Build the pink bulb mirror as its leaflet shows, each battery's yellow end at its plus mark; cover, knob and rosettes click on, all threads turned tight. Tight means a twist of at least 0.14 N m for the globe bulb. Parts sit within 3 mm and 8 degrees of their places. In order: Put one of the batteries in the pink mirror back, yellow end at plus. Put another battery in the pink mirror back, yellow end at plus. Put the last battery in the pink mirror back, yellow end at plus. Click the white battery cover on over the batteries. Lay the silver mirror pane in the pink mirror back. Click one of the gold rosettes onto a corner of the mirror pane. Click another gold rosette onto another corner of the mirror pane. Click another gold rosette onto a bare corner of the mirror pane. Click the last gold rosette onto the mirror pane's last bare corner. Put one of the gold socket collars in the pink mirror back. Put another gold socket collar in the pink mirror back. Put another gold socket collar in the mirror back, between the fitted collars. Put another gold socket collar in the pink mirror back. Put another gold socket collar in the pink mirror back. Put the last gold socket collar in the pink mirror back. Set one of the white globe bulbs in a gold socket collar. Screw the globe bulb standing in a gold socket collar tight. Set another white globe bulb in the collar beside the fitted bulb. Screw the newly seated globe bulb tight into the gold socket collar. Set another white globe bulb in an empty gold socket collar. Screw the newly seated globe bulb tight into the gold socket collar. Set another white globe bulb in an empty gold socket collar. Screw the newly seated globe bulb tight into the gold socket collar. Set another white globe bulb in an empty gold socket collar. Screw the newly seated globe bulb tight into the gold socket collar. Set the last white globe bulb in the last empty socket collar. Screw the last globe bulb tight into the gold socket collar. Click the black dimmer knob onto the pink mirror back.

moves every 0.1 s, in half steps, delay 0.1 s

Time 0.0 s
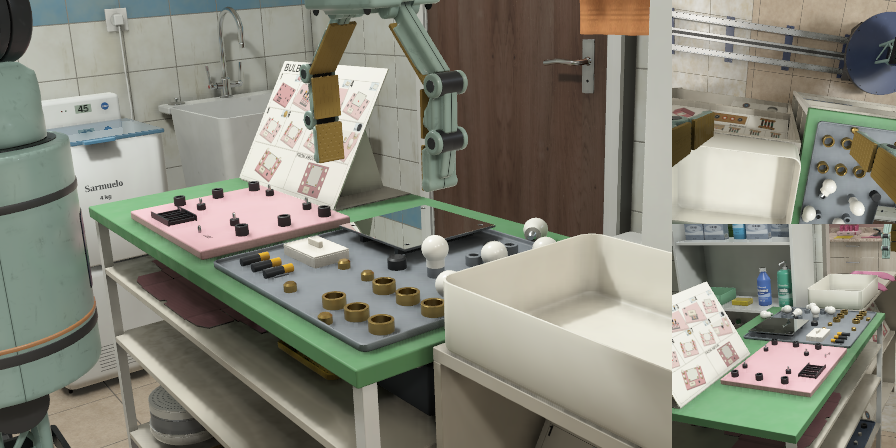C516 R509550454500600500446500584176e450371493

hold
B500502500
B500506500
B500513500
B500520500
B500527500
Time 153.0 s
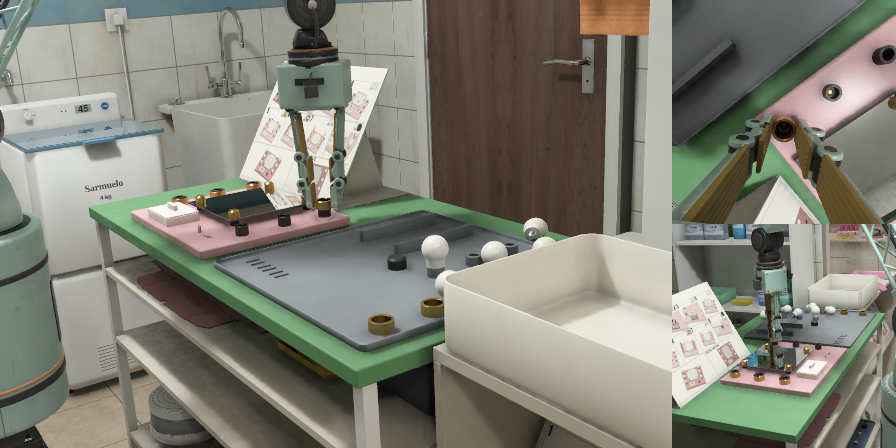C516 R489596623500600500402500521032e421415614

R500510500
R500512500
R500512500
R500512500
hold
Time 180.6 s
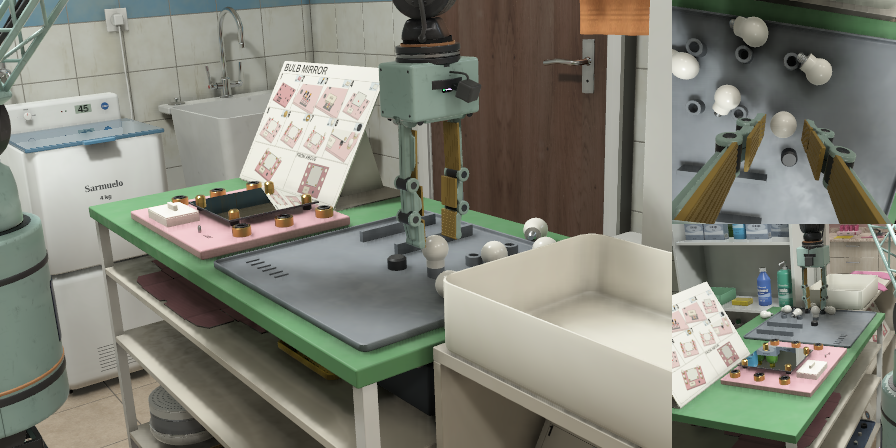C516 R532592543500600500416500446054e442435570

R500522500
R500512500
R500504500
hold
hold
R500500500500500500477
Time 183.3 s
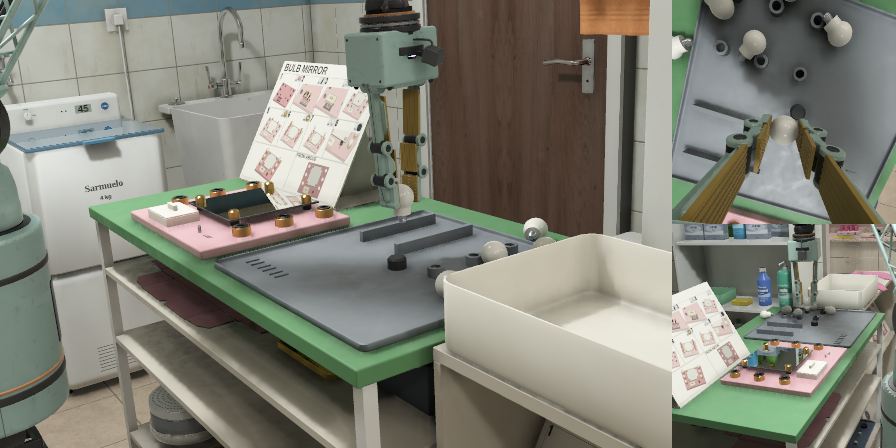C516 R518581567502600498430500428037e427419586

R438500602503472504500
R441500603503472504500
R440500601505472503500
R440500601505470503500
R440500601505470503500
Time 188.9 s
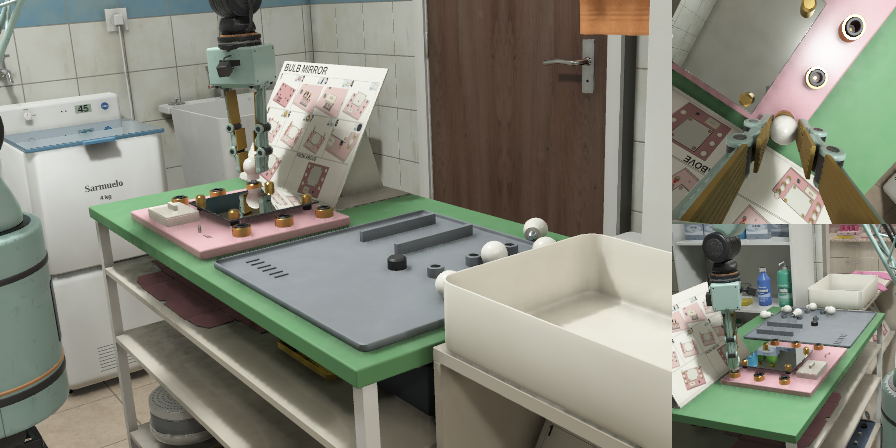C516 R451590684500600500418500558037e396408646

R500504500500584500500
R500504500500584500500
R500504500500584500500
R500504500500584500500
R500504500502584500500
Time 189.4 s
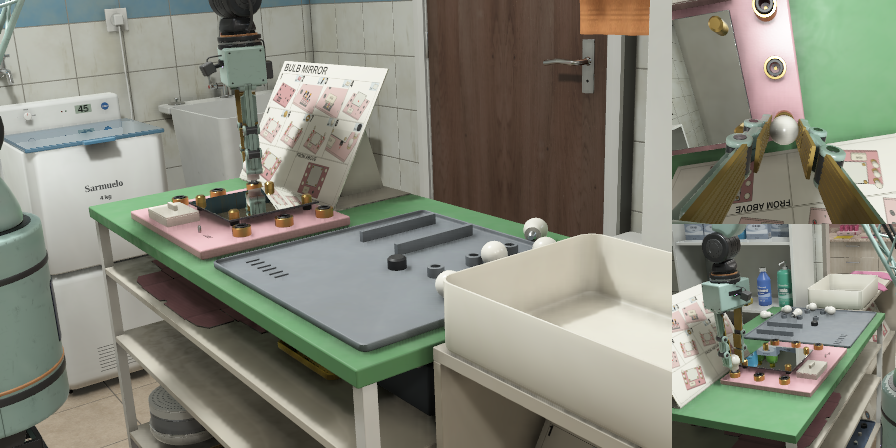C516 R451590684500600500489500599037e396408647

R500504500502584500500
R500504500500584500500
R500504500502584500500
R500504500502584500500
R500504500502584500500
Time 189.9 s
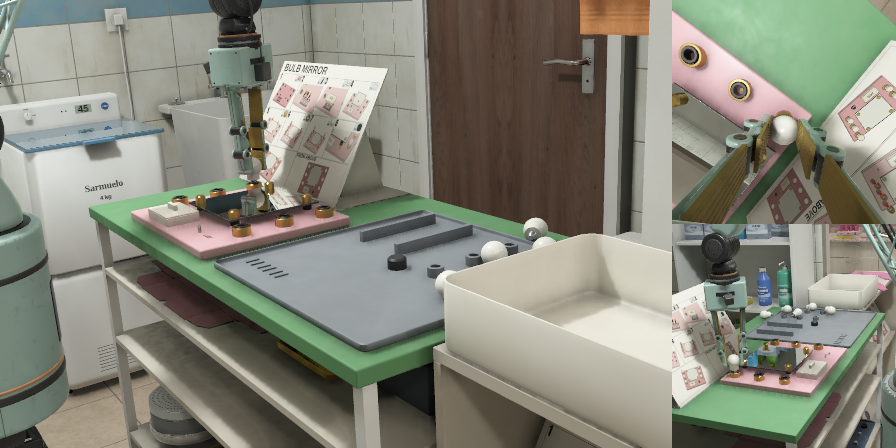C516 R451591684501600500555500583037e396408647

R500504500502584500500
R500504500502584500500
R500504500502584500500
R500504500502584500500
R500504500502584498500
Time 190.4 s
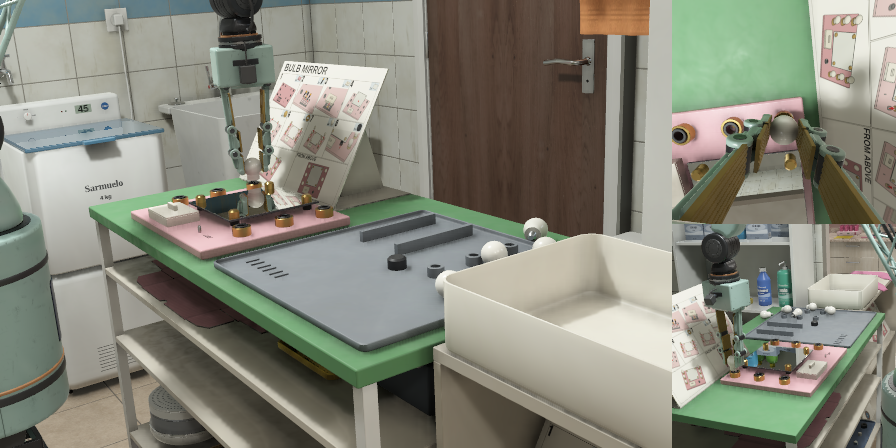C516 R451591684500600500598500521037e397408647

R500504500500584498500
R500504500500586498500
R500504500502584498500
R500504500500574500510
R500504500500544500500
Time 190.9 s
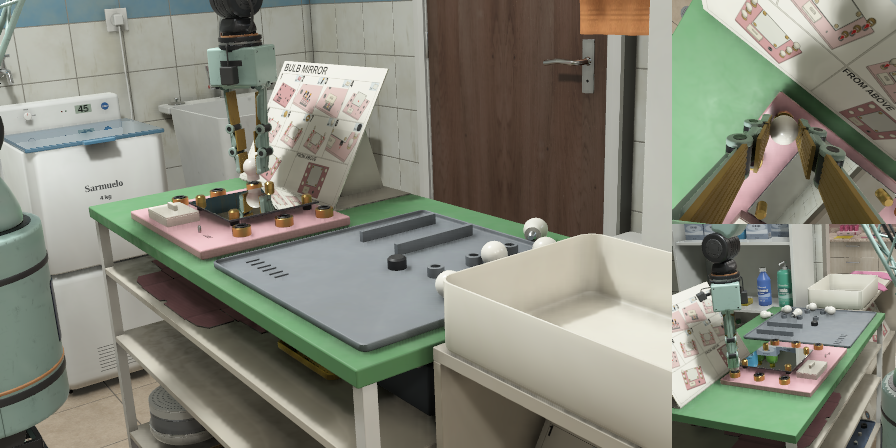C516 R451591684500600500581500441037e397408647

hold
hold
hold
hold
hold
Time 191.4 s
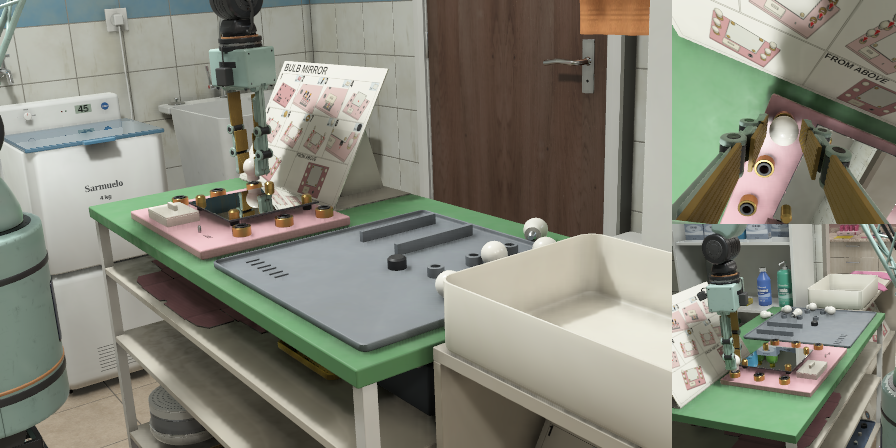C516 R451591684500600500573500432047e397408647

hold
R500500500500466500500
R500500500500432500500
R500500500500416500500
R500500500500414500500
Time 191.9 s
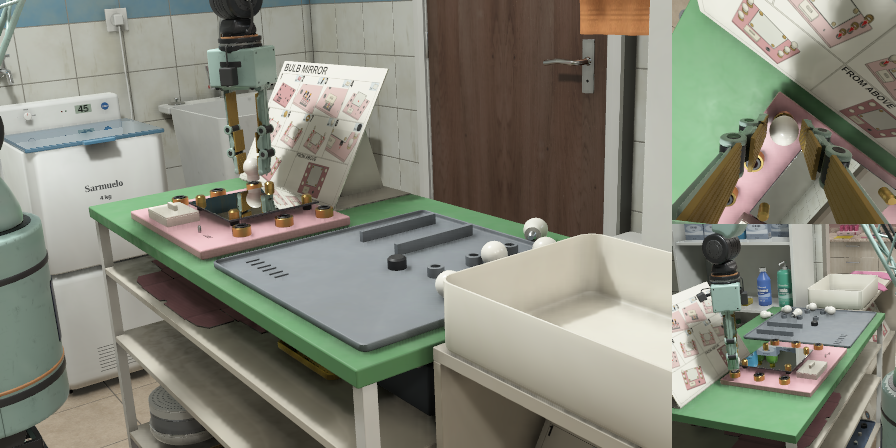C516 R451591684500600500591500458047e397408647

R500500500500416500500
R500500500500416500500
R500500500498416500500
R500500500498416500500
R500500500500418500500
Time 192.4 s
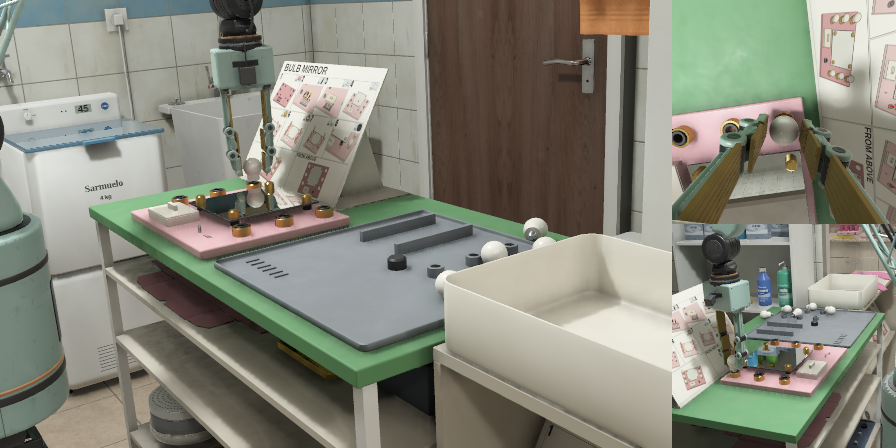C516 R451591684500600500591500542047e397408647

R500500500500416500500
R500500500500416500500
R500500500500416500500
R500500498500416500500
R500500500500416500500
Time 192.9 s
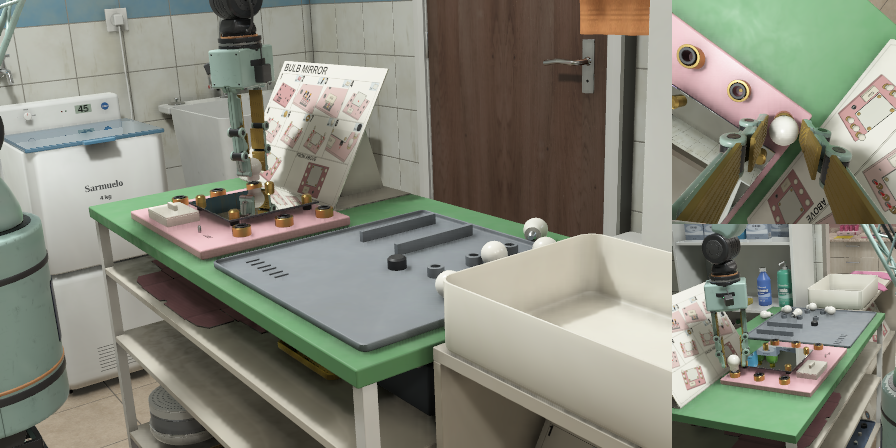C516 R451591684500600500543500590047e397408647

R500500500500418500500
R500500500500418500500
R500500500500416500500
R500500500498416500500
R500500500498416500500
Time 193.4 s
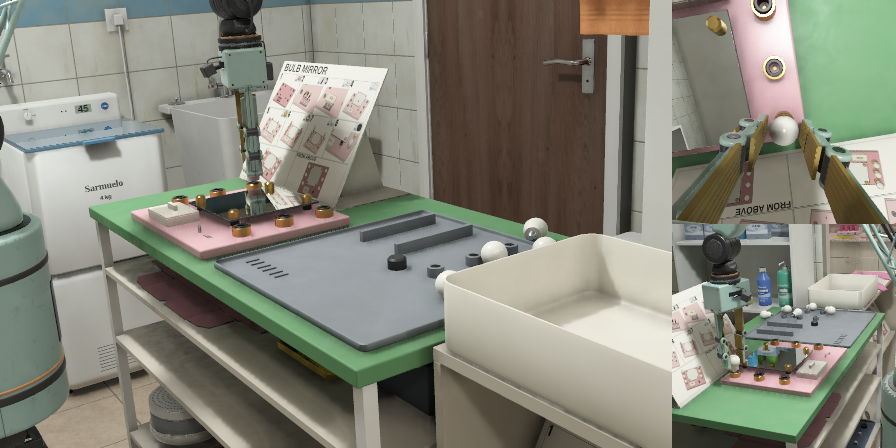C516 R451591684500600500460500592047e397408647

R500500500500418500500
R500500500500416500500
R500500500500416500500
R500500502500416500500
R500500500500418500500
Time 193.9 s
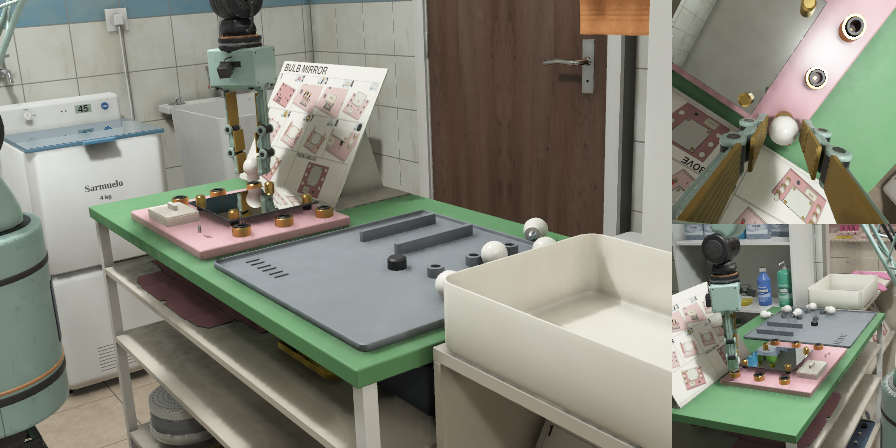C516 R450591684500600500410500544047e397408647

R500500500500418500500
R500500500500416500500
R500500500500416500500
R500500500500416500500
R500500500500416500500
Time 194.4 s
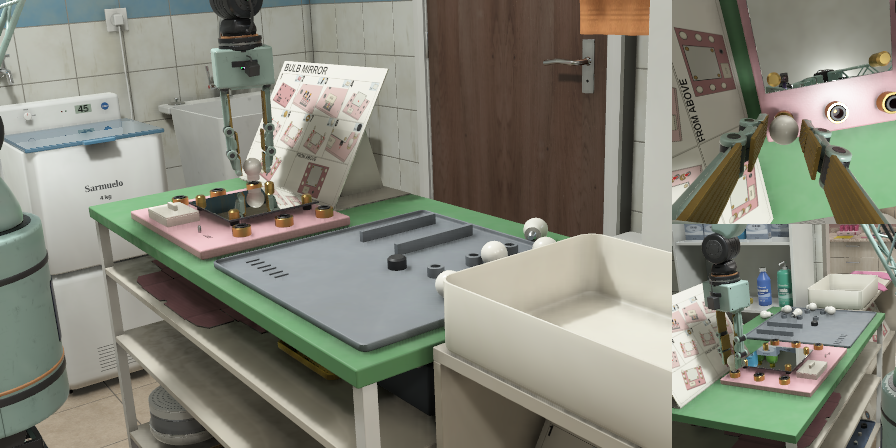C516 R451591685500600500405500469047e397408647

R500500500500416500500
R500500500500416498500
R500500500500418498500
R500500500500418500500
R500500500498416500500
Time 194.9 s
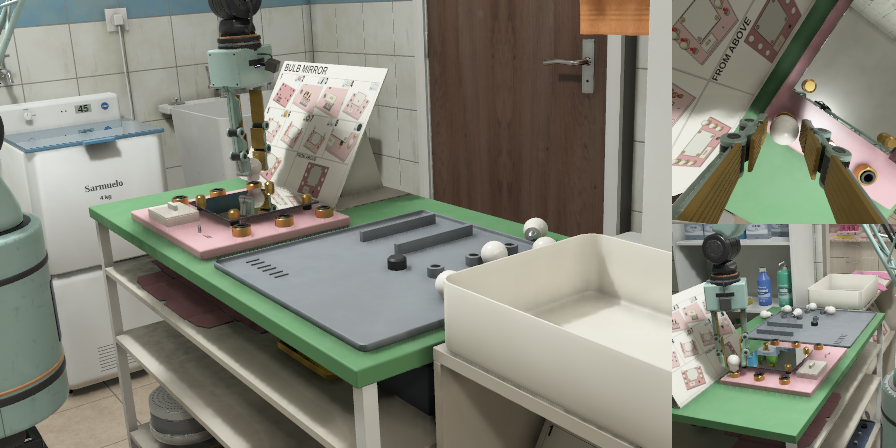C516 R450591685501600500461500408047e397408647

R500500500498416500500
R500500500500416500500
R502500498500416500500
R500500498500428500484
R500500500500458500500
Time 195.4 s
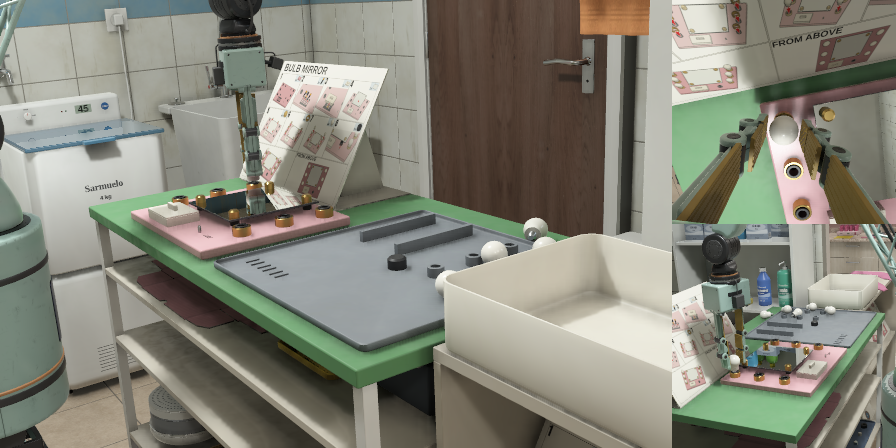C516 R451591684501600500529500404047e397408647

hold
hold
hold
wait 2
R500500500500500500490
hold
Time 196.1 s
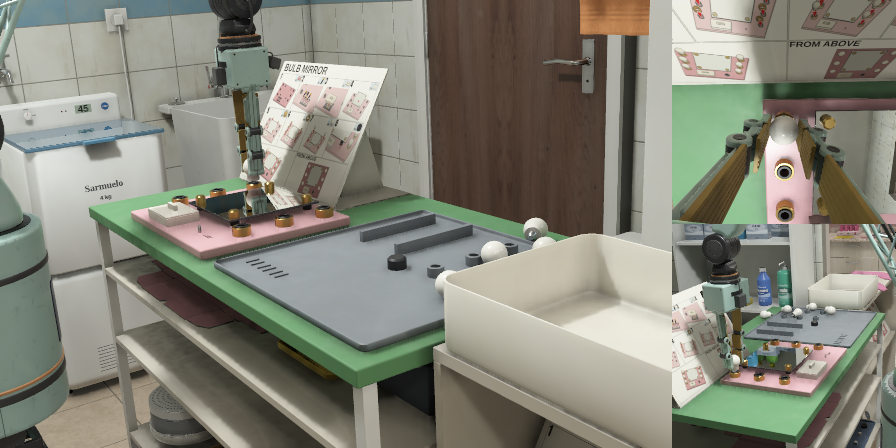C516 R451591684501600500540500408037e397408647

hold
hold
hold
R500500500500534500500
R500500500500568500500
R500500500500584500500
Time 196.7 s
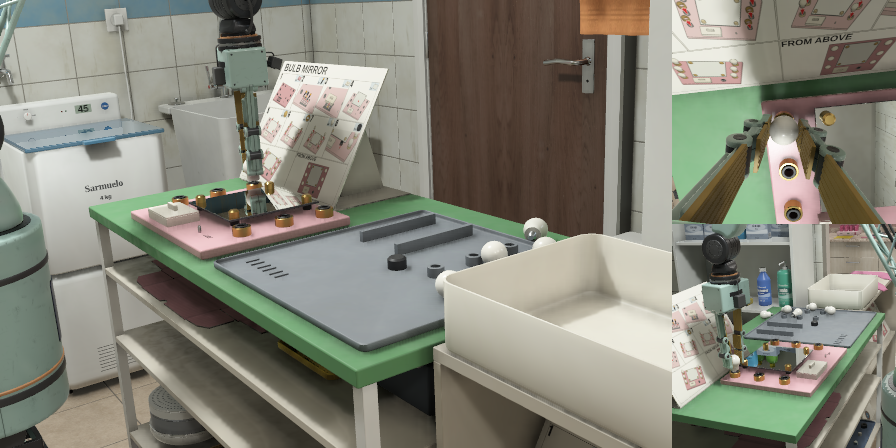C516 R451591684501600500524500403037e397408647

R500500500502584500500
R500500500502584500500
R500500500500584500500
R500500500502584500500
R500500500502584500500
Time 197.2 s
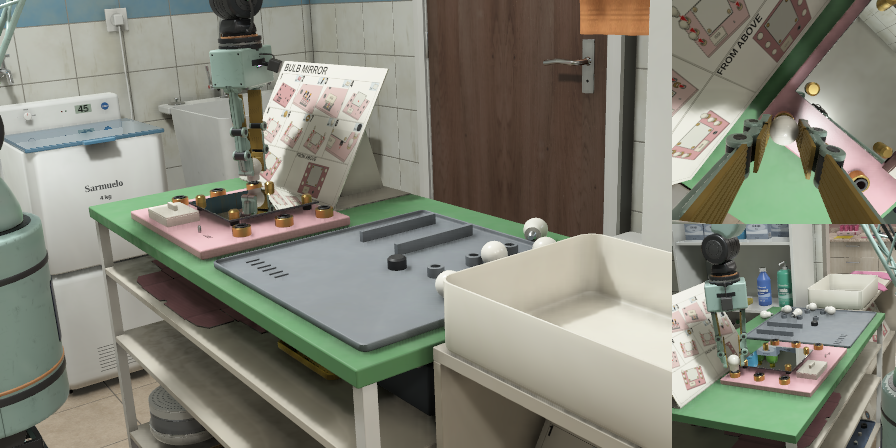C516 R451591684500600499449499414037e397408647

R500500500502584500500
R500500500502582500500
R500500500502582500500
R500500500502584498500
R500500500502584498500
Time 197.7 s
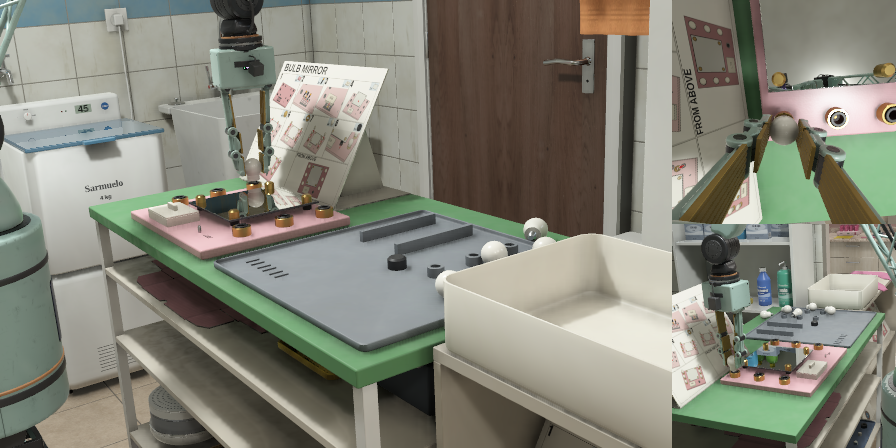C516 R451591684500600499402500482037e397408647

R500500500502584498500
R500500500500584498500
R500500500500584498500
R500500500500584498500
R500500500500584498500
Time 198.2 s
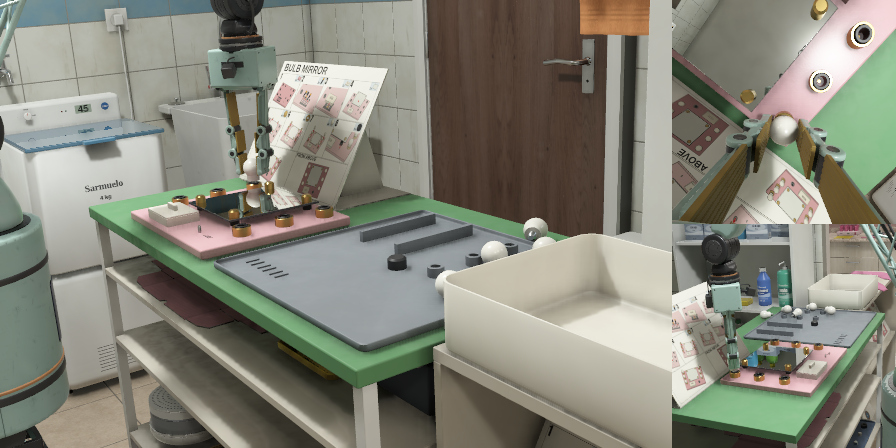C516 R451591684500600500413500550037e397408647

R500500500500582498500
R500500500500582498500
R500500500500584498500
R500500500500584498500
R500500500500584498500
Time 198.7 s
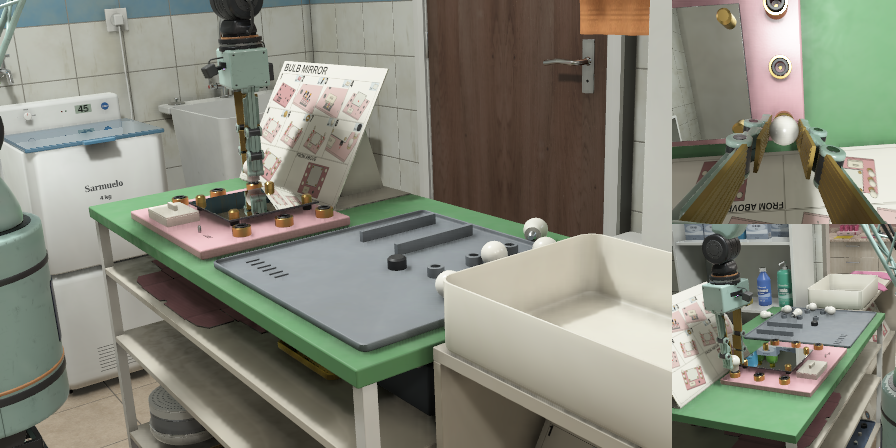C516 R451591684500600500480500598037e397408647

R500500500500584500500
R500500500500584500500
R500500500500584500500
R500500500500584500500
R500500500500584500500
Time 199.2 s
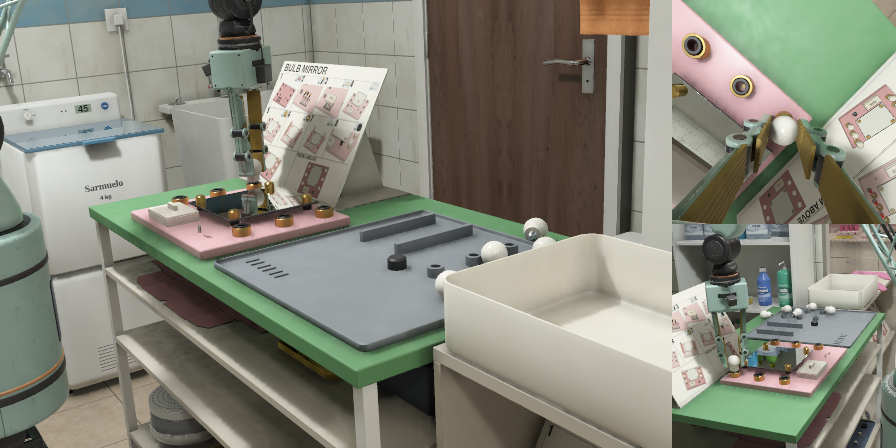C516 R451592684501600500548500588037e397408647

R500500500500584500500
R500500500500584500500
R500500500502584500500
R500500500502584500500
R500500500502584500500
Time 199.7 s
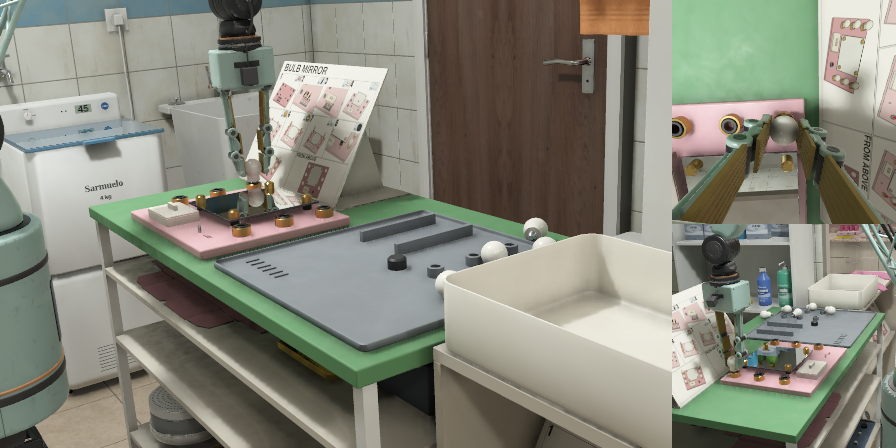C516 R451592684500600500596500529037e397408647

R500500500500584500500
R500500500502584500500
R500500500502584500500
R500500500500582500500
R500500500500572500510
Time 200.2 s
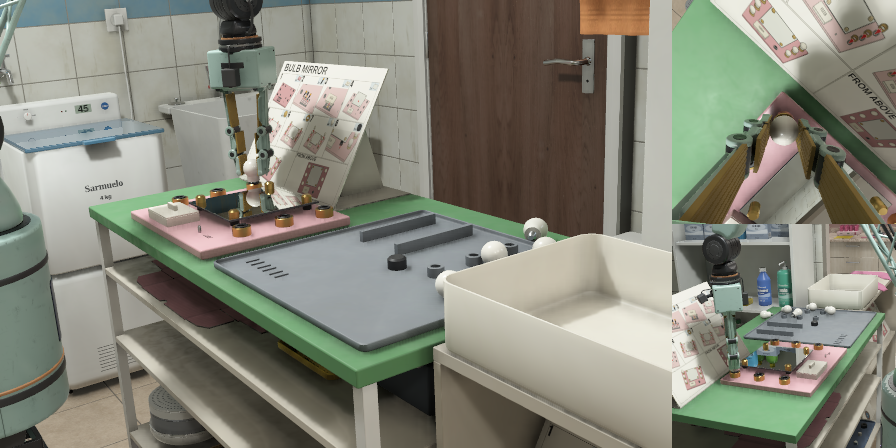C516 R451592684500600500588500453037e397409647

R500500500500542500500
R500500500500514500500
hold
hold
hold
R500500500500466500500
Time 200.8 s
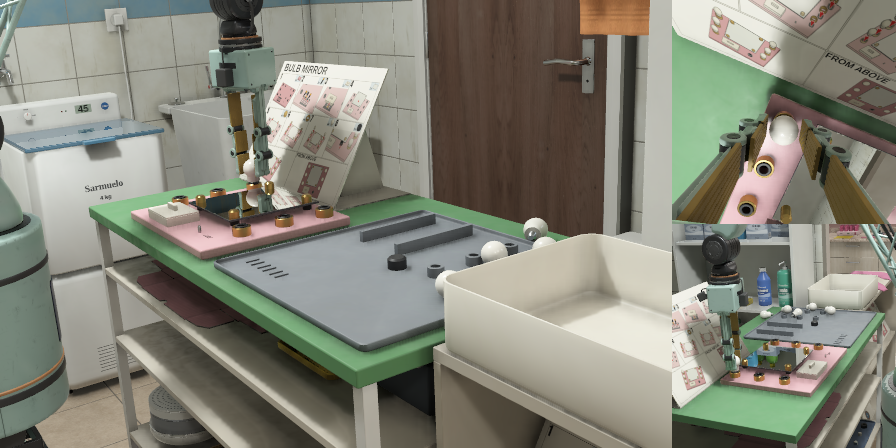C516 R451592684500600500573500432047e397409647

R500500500500432500500
R500500500500416500500
R500500500500414500500
R500500500500414500500
R500500500500416500500
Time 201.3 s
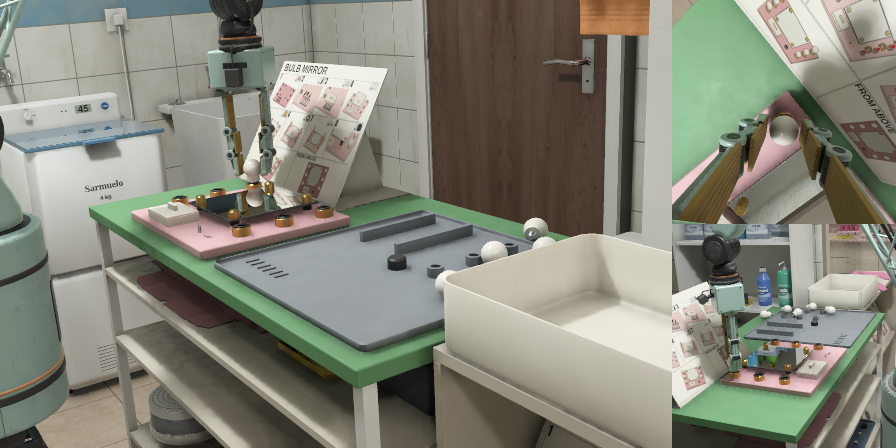C516 R451592684500600500598500481047e397409647

R500500500500416500500
R500500500500418500500
R500500500500418500500
R500500500500416500500
R500500500498416500500
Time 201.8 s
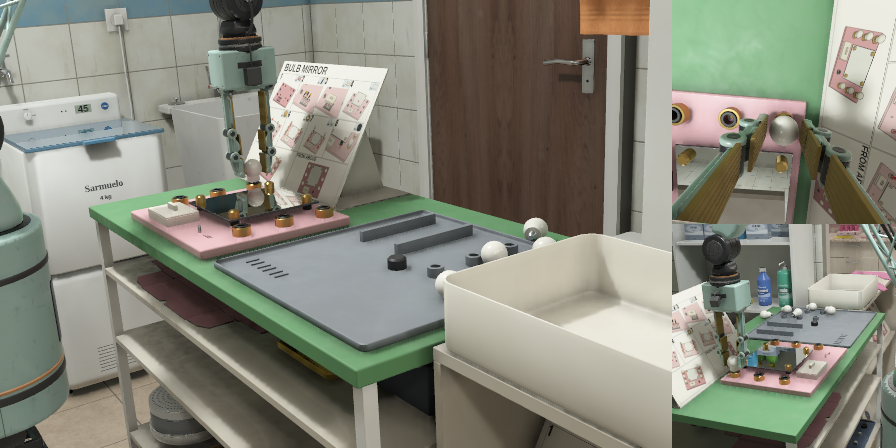C516 R451592684500600500579500561047e397408647

R500500500498416500500
R500500500500416500500
R500500500500416500500
R500500500500416500500
R500500500500416500500
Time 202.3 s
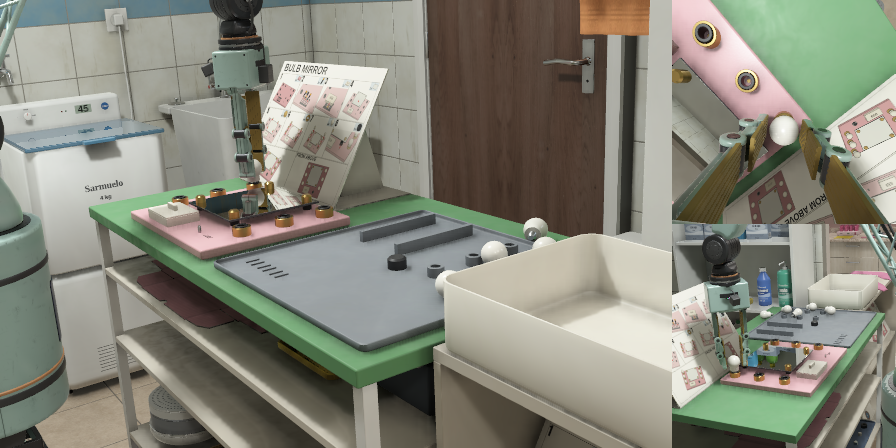C516 R451592684500600500513500599047e397409647

R500500500500416500500
R500500500500416500500
R500500500500418500500
R500500500500418500500
R500500500500416500500
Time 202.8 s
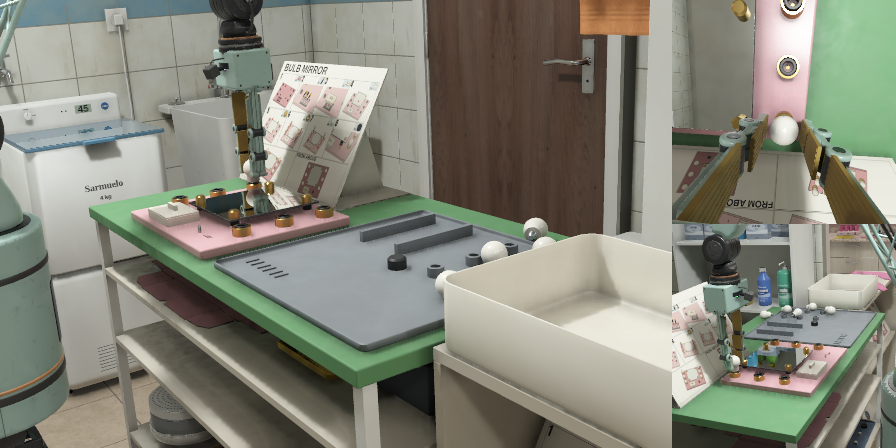C516 R451592684500600500440500580047e397408647

R500500500498416500500
R500500500498416498500
R500500500500416500500
R500500500500416500500
R500500500500418500500
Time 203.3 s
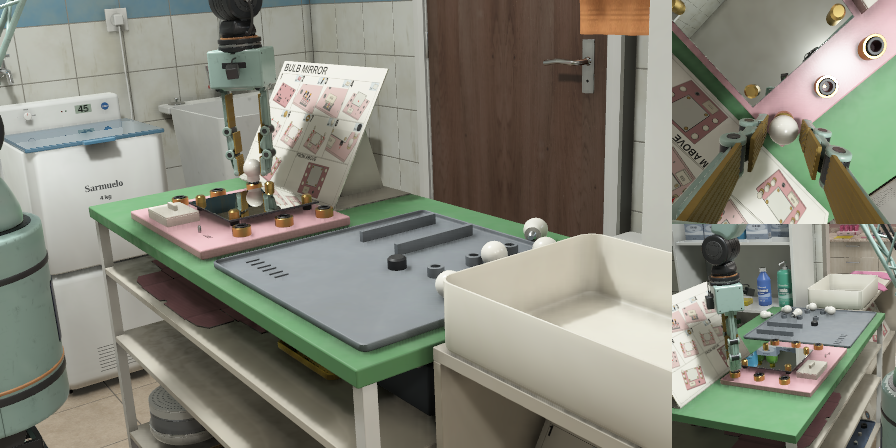C516 R451592684500600500401500514047e397408647

R498500500500418500500
R500500498500416500500
R502500500500416500500
R500500500500416500500
R500500500500416500500
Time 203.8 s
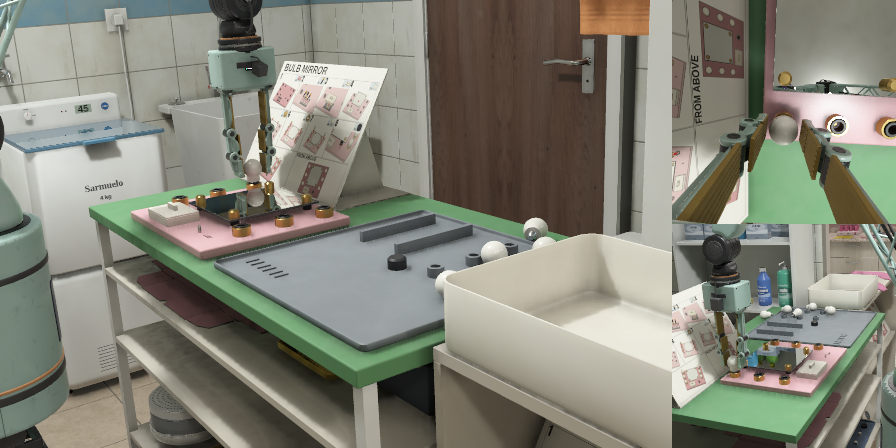C516 R451592684500600500419500441047e397408647

R500500500500416500500
R500500500500416500500
R500500500500418500500
R500500500500416500500
R500500500500416500500
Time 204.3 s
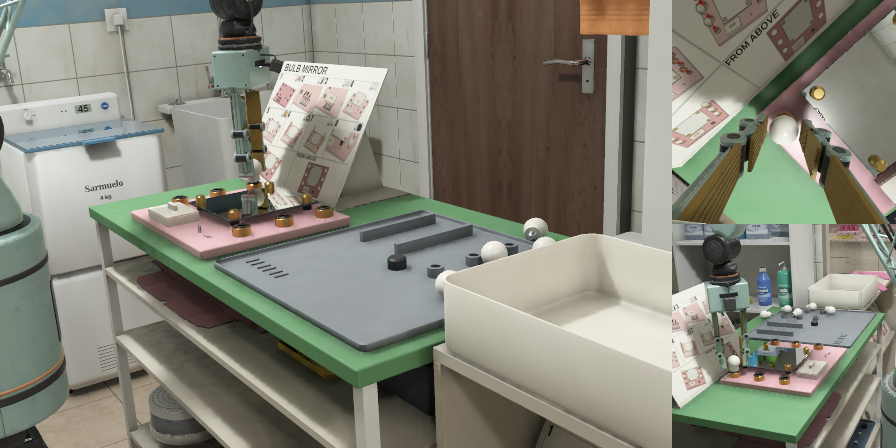C516 R450592684500600500484500401047e397408647

R500500500500416498500
R500500500500428498484
R500500500498458500500
hold
R500500500500500500500
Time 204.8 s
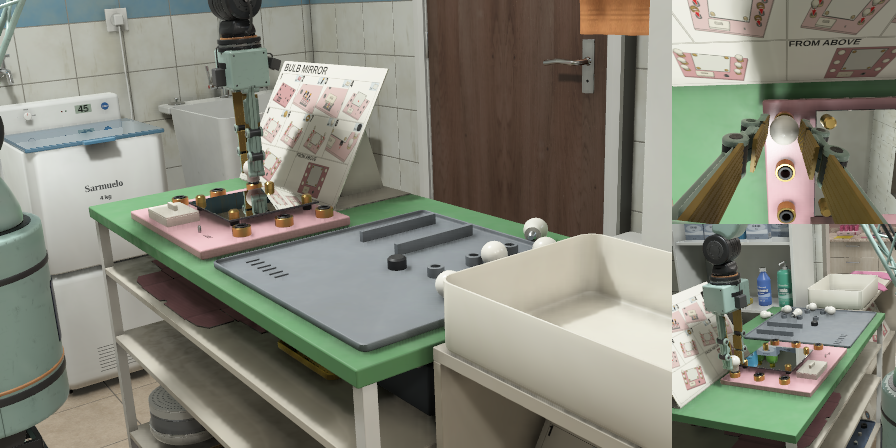C516 R450592684501600500540500409039e397408647

hold
hold
R500500500500500500490
hold
hold
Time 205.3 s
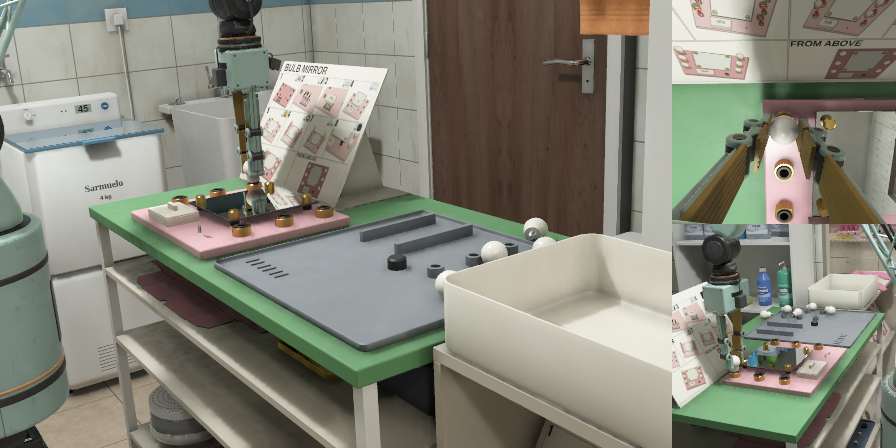C516 R450592684500600500541500409037e397408647

hold
hold
R500502500500536500500
R500502500500570500500
R500502500500584500500
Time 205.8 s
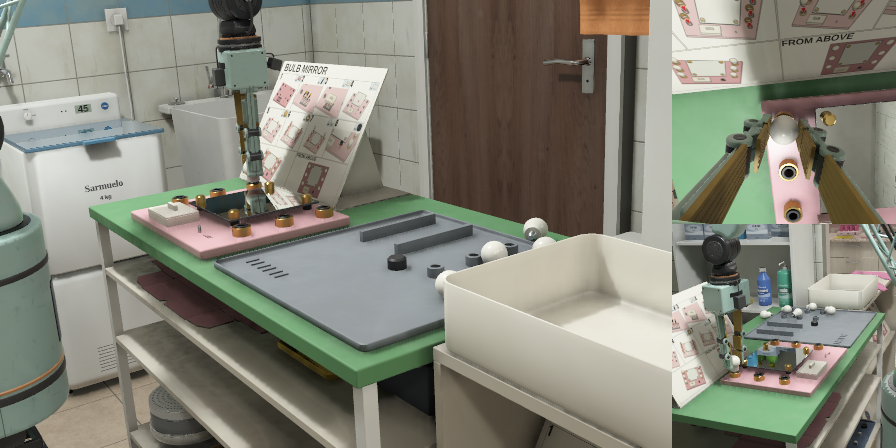C516 R450592684500600500524500403037e397408647

R500502500500584500500
R500502500500584500500
R500502500502584500500
R500502500502584500500
R500502500502584500500
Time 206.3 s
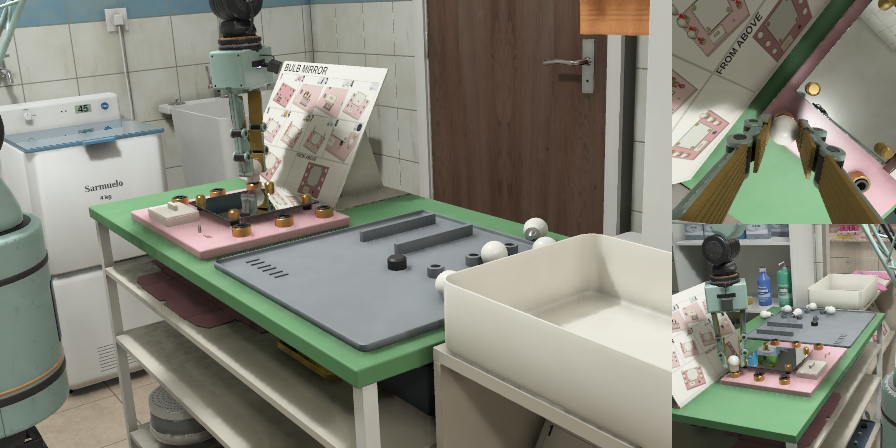C516 R450592684500600499443500418037e397409647

R500502500502584500500
R500502500502584500500
R500502500502582500500
R500502500502582498500
R500502500500584498500
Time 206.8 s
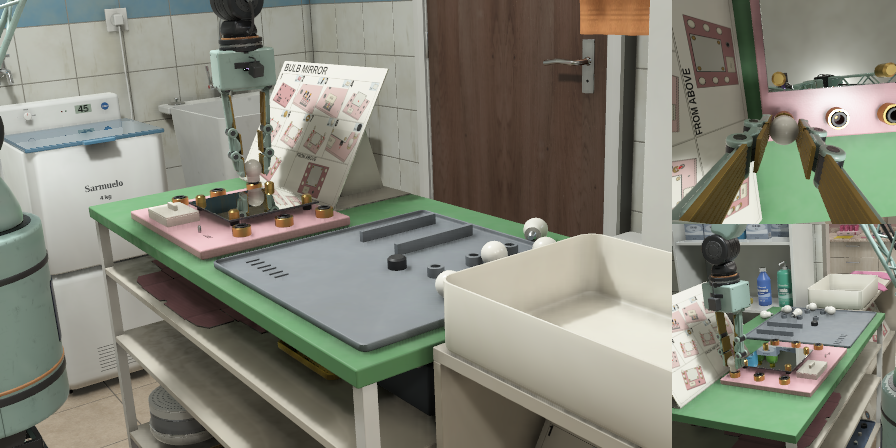C516 R451592684500600500404500473037e397409647

R500502500500586498500
R500502500500584498500
R500502500502584498500
R500502500500584498500
R500502500500584498500
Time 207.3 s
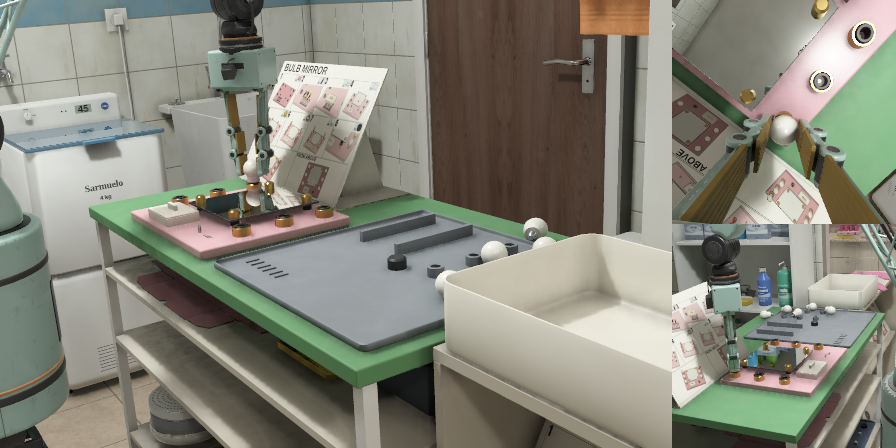C516 R451592684500600500413500549037e398409647

R500502500500584498500
R500502500500584498500
R500502500500584500500
R500502500500584500500
R500502500500582500500
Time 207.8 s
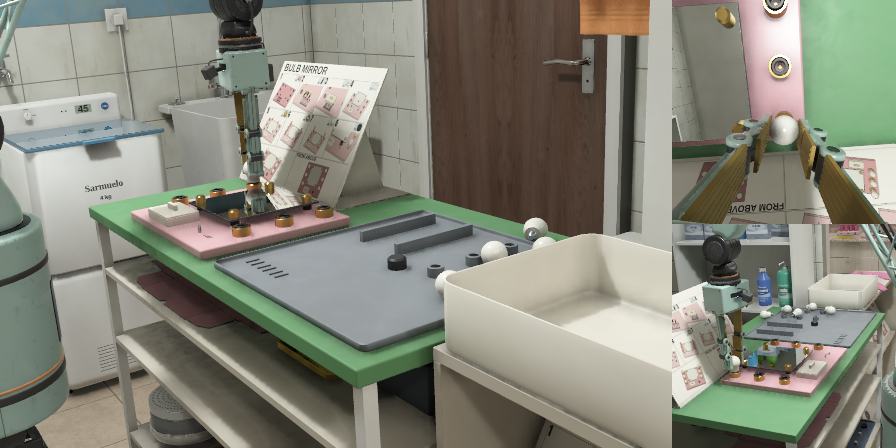C516 R451592684500600500480500598037e397409647

R498502500500582500500
R500502500500584500500
R500502500500584500500
R500502500500584502500
R498502500500584500500
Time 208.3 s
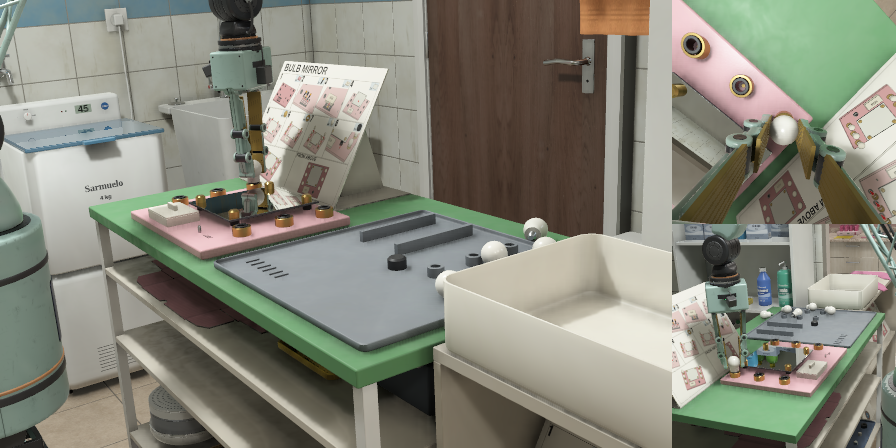C516 R451592684501600500554500584037e397409648

R500502500502584500500
R500502500502584500500
R500502500502584500500
R500502500502584500500
R500502500502584500500
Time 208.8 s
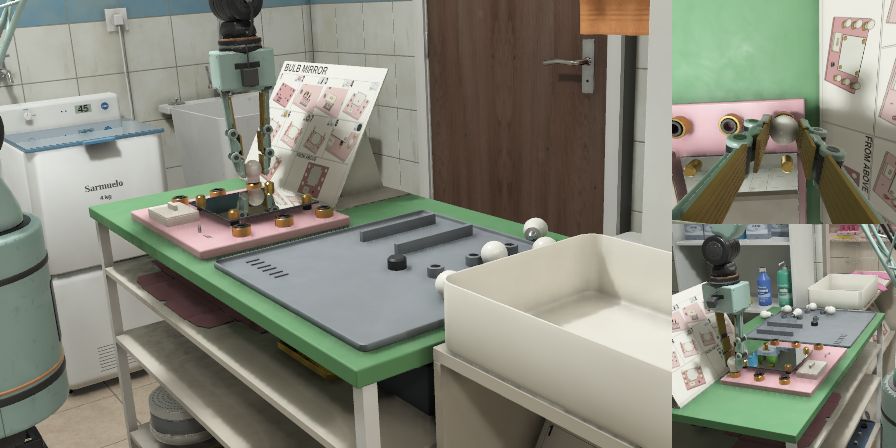C516 R451592684500600499596500529037e397409648

R500502500502584500500
R500502500500584500500
R500502500500584500500
R500502502500584500500
R500502500502574500510
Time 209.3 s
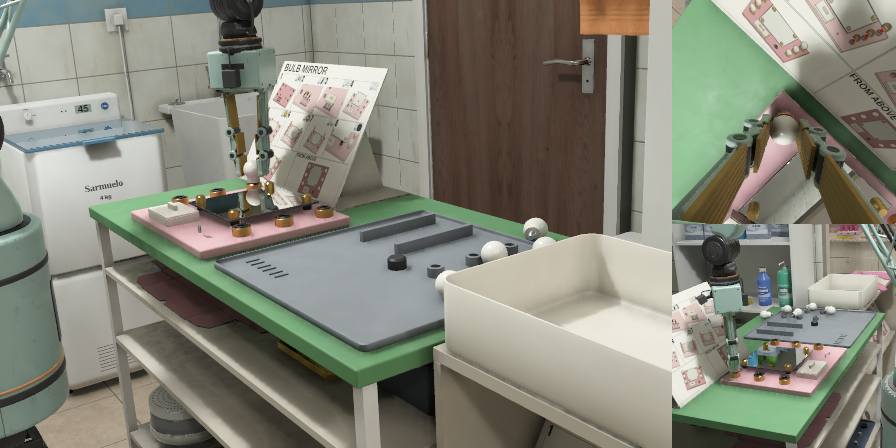C516 R451592684500600500585500447037e398409648

R500502500500544500500
hold
R500500502
hold
hold
hold
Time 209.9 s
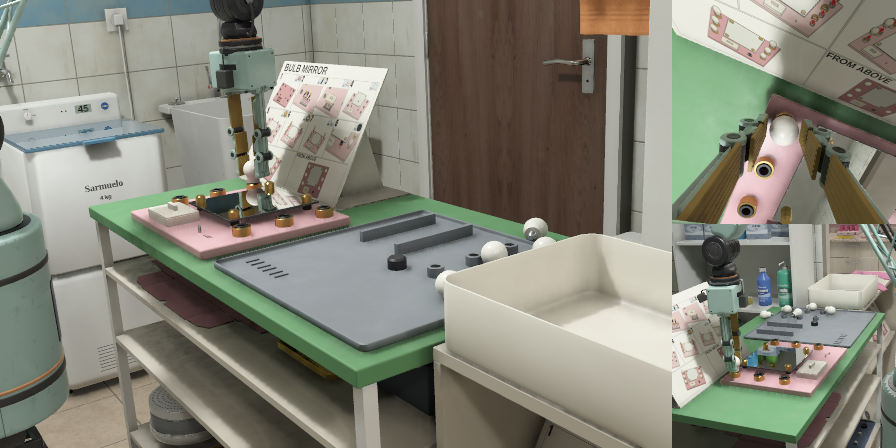C516 R451593684500600500573500432047e398409648

R500500500500466500500
R500500500500430500500
R500500500500414500500
R500500500500414500500
R500500500500416500500
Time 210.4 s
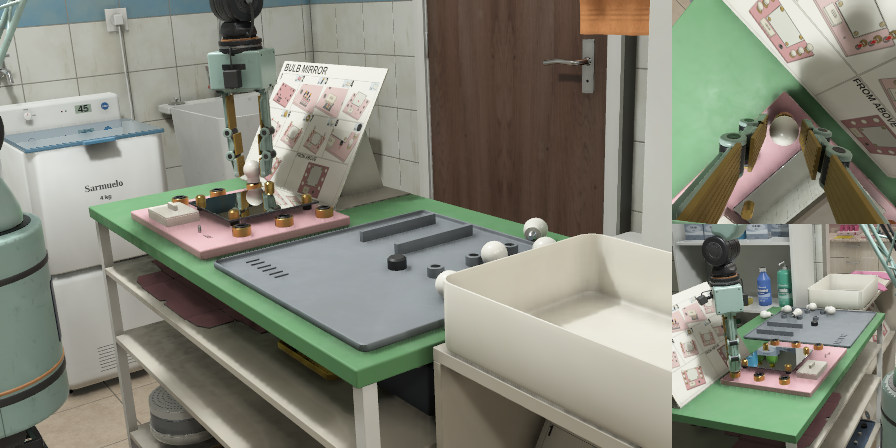C516 R451593684500600500596500474047e398409648

R500500500500416500500
R500500500500416500500
R500500500500416500500
R500500500500418500500
R500500500500444500500
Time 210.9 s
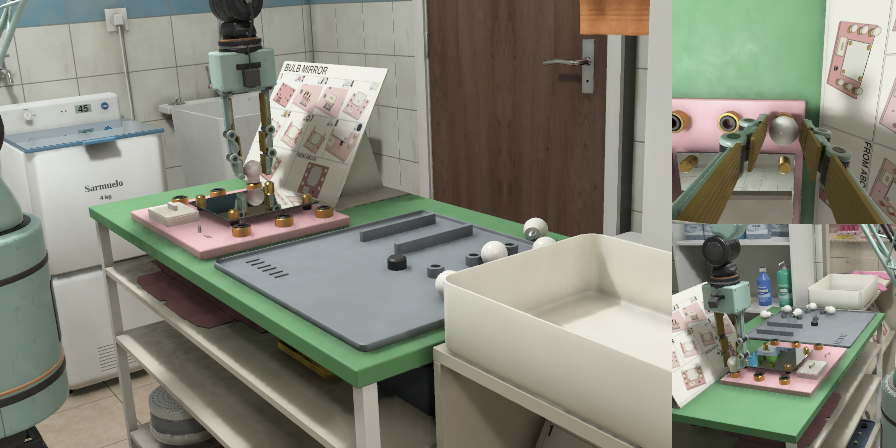C516 R451593685500600500587500549047e398409648

R500500500500478500500
hold
R500500500500502500484
hold
R500500500500500500500
hold
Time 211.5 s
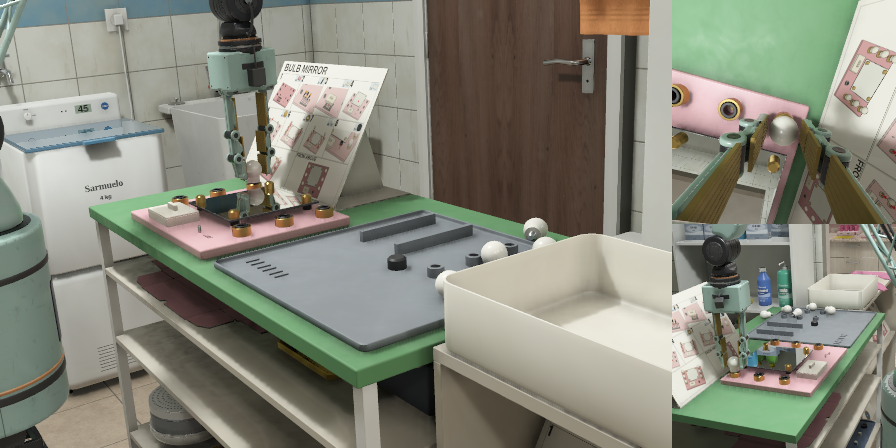C516 R450592684500600500577500564038e398409648

R500500500
hold
hold
R500500500500500500492
hold
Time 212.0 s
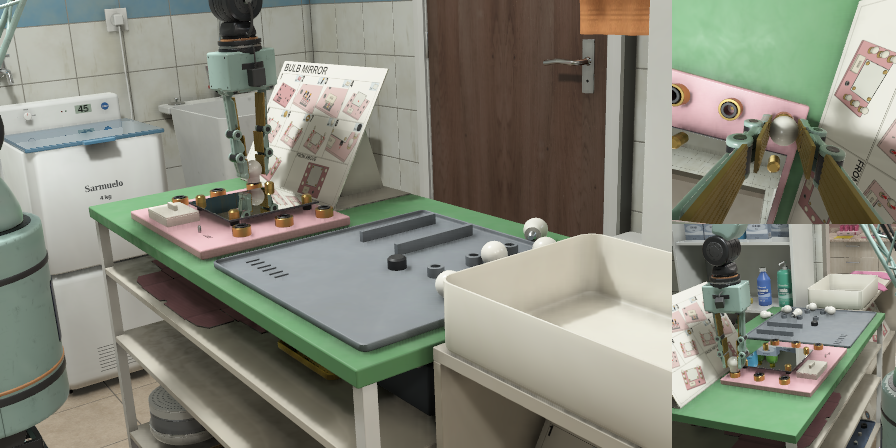C516 R450592684500600500577500564036e398409648

hold
hold
hold
R500500500500534500500
R500500500500568500500
R500500500500584500500
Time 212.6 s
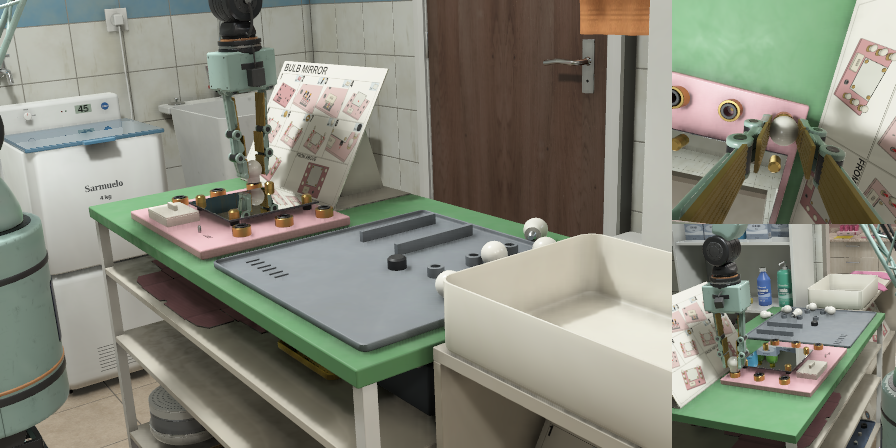C516 R450593684501600500587500550037e397409648

R500500500500584500500
R500500500500584500500
R500500500500584500500
R500500500502582500500
R500500500502582500500
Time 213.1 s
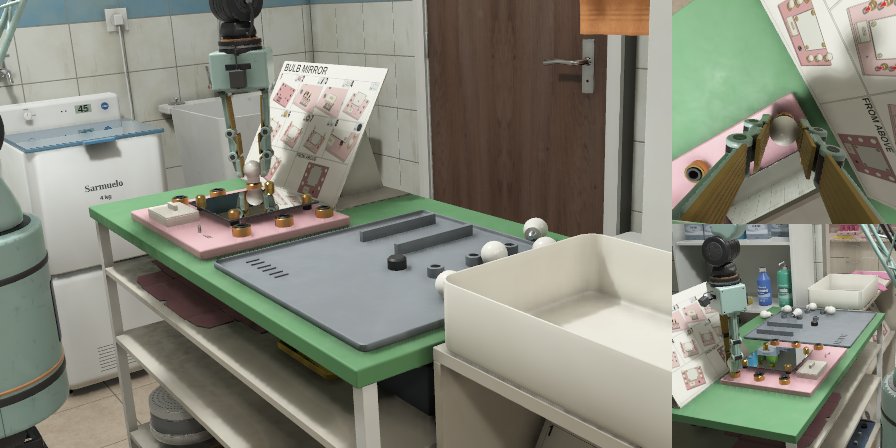C516 R451593684500600499597500475037e398409648

R500500500502582500500
R500500500500556500500
R500500500500524500500
hold
hold
